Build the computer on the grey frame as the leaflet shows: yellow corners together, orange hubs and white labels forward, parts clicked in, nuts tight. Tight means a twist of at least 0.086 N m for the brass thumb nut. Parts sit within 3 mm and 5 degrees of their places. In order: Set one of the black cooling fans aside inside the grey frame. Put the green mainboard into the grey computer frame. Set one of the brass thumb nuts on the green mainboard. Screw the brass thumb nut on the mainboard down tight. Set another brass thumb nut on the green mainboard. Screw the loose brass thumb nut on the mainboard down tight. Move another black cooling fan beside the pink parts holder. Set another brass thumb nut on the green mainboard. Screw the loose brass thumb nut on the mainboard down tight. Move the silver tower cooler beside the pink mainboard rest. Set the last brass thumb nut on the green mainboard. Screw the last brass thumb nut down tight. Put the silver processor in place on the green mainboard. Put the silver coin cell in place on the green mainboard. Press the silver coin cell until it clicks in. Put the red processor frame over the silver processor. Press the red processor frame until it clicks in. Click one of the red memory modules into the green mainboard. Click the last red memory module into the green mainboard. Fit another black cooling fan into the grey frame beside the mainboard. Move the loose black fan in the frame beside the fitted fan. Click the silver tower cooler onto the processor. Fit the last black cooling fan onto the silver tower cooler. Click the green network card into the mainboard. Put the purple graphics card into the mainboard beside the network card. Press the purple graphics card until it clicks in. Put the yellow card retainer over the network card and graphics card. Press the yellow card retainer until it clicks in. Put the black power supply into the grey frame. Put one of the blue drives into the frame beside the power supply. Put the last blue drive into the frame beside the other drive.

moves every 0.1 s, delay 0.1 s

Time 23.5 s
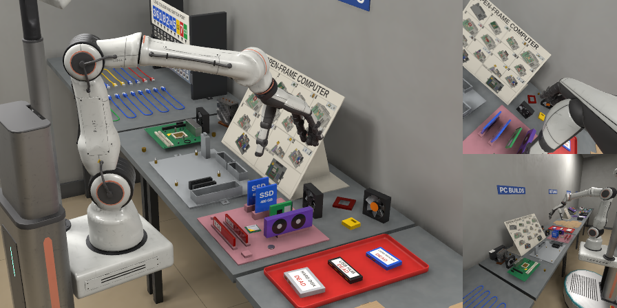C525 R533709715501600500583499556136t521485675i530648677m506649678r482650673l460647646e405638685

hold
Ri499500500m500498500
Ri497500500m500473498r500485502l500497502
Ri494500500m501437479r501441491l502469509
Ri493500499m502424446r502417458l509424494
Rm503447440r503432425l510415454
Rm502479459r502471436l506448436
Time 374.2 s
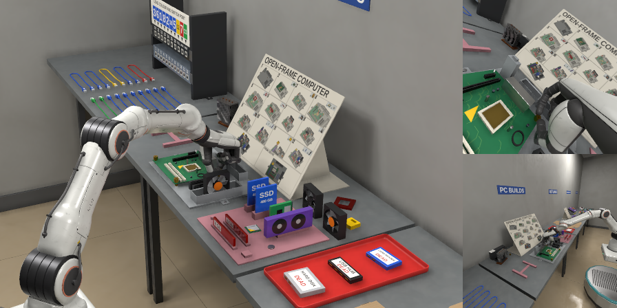C525 R488767787511599510570485569000t519550655i531577657m509563599r486558589l469558580e418684663

Rt499497500i501503500
Rt499496500i502505500
Rt498497500i503503500
Rt496500500i504501500
Rt494503500i506497500
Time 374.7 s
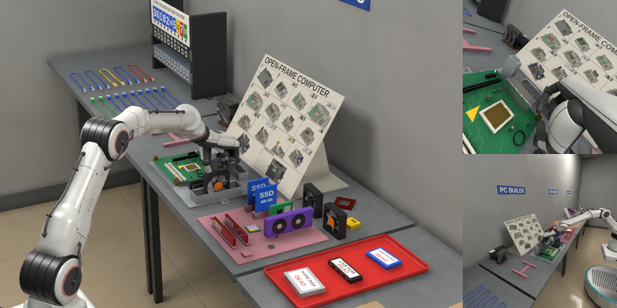C525 R487767788511599510570485569005t517546655i533582656m509563599r486558589l469558580e418684663

Rt493504500i505496500
Rt496504500i502496500
Rt502506499i498494498
Rt507510497i495491496
Rt508511497i494490496
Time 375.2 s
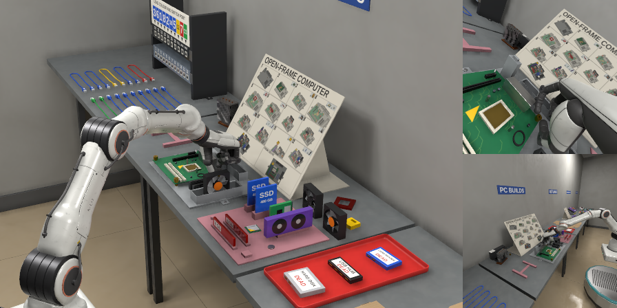C525 R487767787511599510570485569000t513553654i537575655m509563599r486558589l469558580e418684663

Rt508507498i495492497
Ri495493496
hold
Rt508507497
hold
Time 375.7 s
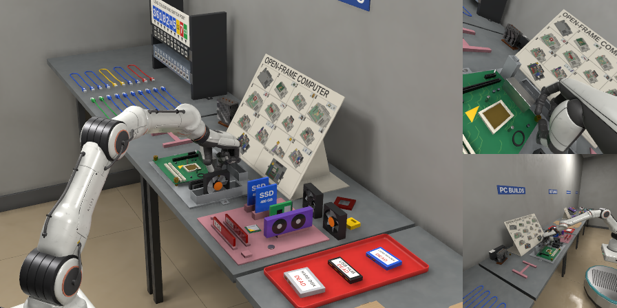C525 R487766787511599510570485569000t514553655i534576657m509563599r486558589l469558580e418683663

hold
hold
Rt508507496i497492495
hold
Rt505507496i498493495
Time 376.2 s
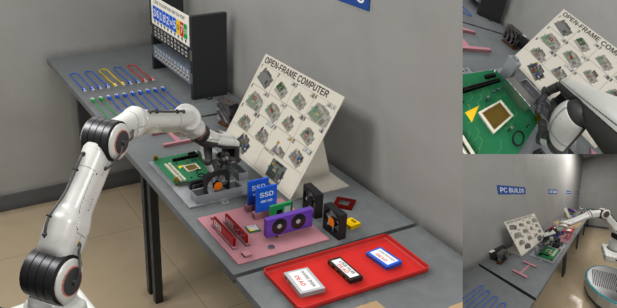C525 R488766787511599510570485569000t515552655i534576657m509563599r486558589l469558580e418684663

Rt500502498i501499498
Rt497497499i503503499
Ri502504500
Rt501495501i498505501
Rt506495500i494505500
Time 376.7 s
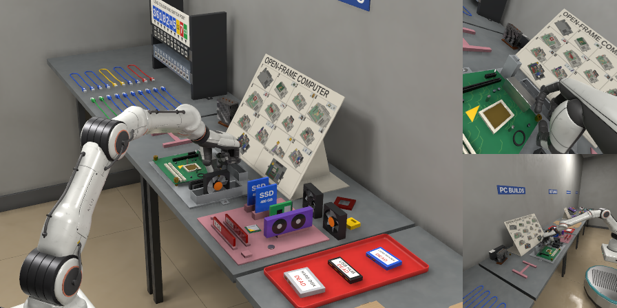C525 R487767787511599510570485569001t512549654i537579656m509563599r486558589l469558580e418684663

Rt510495500i492504500
Rt499500500i501500500
Rt499502500i500501500m500500502r500500502l500499502
Rt504501500i496503500m499499506r500500503l501498504
Rt506500500i494504500r500500503l501498504
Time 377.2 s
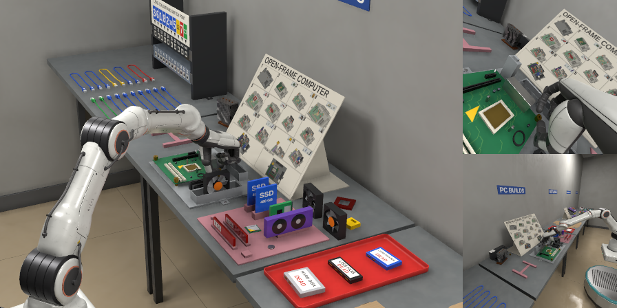C525 R487767787511599510570485569005t518547654i532583656m509563601r486558591l469557581e418684663

Rt506506500i496496500r500500503
Rt502506500i498496500m500500501
Rt501500500i499495500
Ri500495500
hold
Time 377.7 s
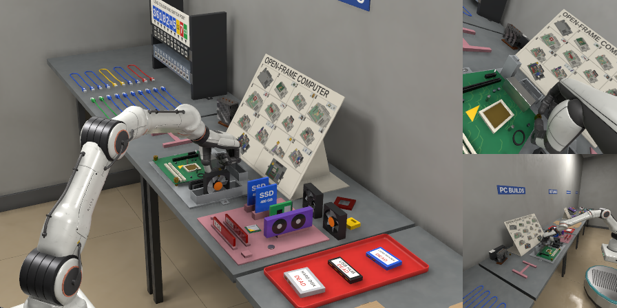C525 R487767787511599510570485569002t524548655i526582657m509561605r486557594l470555584e418683663

Ri500498500
Rt501505498i500498498m500500499r500500499
Rt501508497i501495497m500500496r500500496l500501497
Rt502510496i502492495m500500495l501500496
Rm500500495r500500496l501501496
Rt501510497m500500495r500500496l501501496
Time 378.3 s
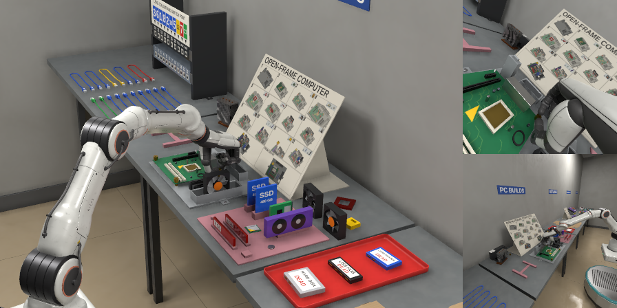C525 R488767787511599510570485569001t524548654i527579656m509562601r486557590l470556581e418683663

Ri501493497m500500496r500500496
Rt501510496m500500496r499501496l500501497
Rm500500496r499501496l500501497
Rm500500496r500501496l500501497
Rm500500496r500501496l500501497
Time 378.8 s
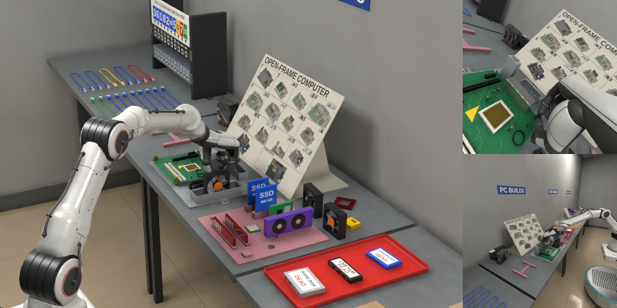C525 R487767787511599510571485569000t524549655i526578656m509562594r486558584l470558576e418683663

hold
Rm500502498r499502498l500501498
hold
hold
Rm500501499r500502499
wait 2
Rt501506497i501494497m500500502r500499501l500500501
Rt500497500i501503500m500499503r500499503l500499502
Rt499495500i501505500m500499504r500499504l501499503
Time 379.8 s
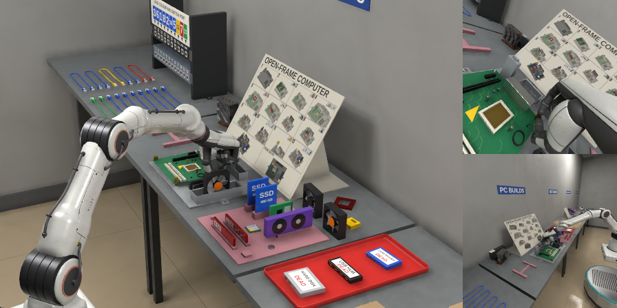C525 R487767787511599510570485569001t524549655i526578656m509564589r486561580l469559573e418683663

Rt495497500i504504500m500500504l501499503
Rt491501500i507500500m500500503r500499503
Rt490504500i510496500m500500503l500500502
Rt492505500i507495500r500499502
Rt498506499i502494499m500500502r500500502l501500502
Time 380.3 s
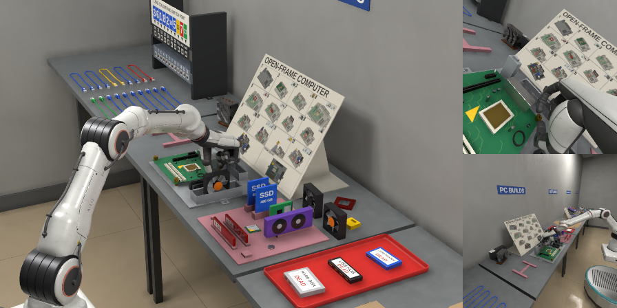C525 R487767788511599510570485569003t515547655i535581656m509563595r486559585l469558577e418684663

Rt504509498i496491497
Rt508511497i494489496m500500501
Rt509507499m500500501r500500501
Rt509507498i495492496l500500501
Rt509507497m500500501
